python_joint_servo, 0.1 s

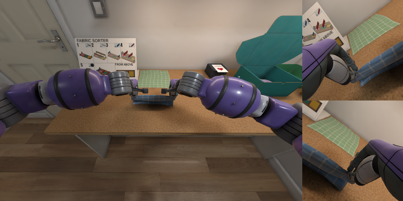R joints 96 41 -73 111 29 -78 69, 586 -112 90, 17 0 -99, 99 -1 17, 0, tips 16 44 123, 21 58 125, 5 58 125, -12 53 122. L joints 109 39 -90 110 33 -74 79, 587 86 90, 16 0 -99, -99 1 -16, 0, tips 16 -45 122, 21 -59 125, 4 -58 125, -12 -54 122. Torso joints 363. Base. Head 0 46. Camera 186 0 463, 70 0 -72, 0 -100 0
right.servo_j([1.668, 0.723, -1.279, 1.945, 0.505, -1.356, 1.210])
right.gripper.move(0.000)
right.move_thumb(0.016, 0.044, 0.123)
right.move_index(0.021, 0.058, 0.125)
right.move_middle(0.005, 0.058, 0.125)
right.move_ring(-0.012, 0.053, 0.122)
left.servo_j([1.905, 0.673, -1.570, 1.915, 0.578, -1.292, 1.386])
left.gripper.move(0.000)
left.move_thumb(0.016, -0.045, 0.122)
left.move_index(0.021, -0.059, 0.125)
left.move_middle(0.004, -0.058, 0.125)
left.move_ring(-0.012, -0.054, 0.122)
torso.move(0.363)
base.move(0.000, 0.000, 0.000)
head.move(0.000, 0.802)

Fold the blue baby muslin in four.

right.servo_j([1.599, 0.756, -1.312, 2.029, 0.354, -1.345, 1.293])
right.move_thumb(0.017, 0.052, 0.119)
right.move_index(0.021, 0.051, 0.123)
right.move_middle(0.005, 0.055, 0.124)
right.move_ring(-0.013, 0.054, 0.122)
left.servo_j([1.858, 0.698, -1.617, 2.000, 0.422, -1.309, 1.488])
left.move_thumb(0.017, -0.052, 0.119)
left.move_index(0.020, -0.052, 0.123)
left.move_middle(0.004, -0.056, 0.124)
left.move_ring(-0.012, -0.055, 0.122)
head.move(0.000, 0.804)
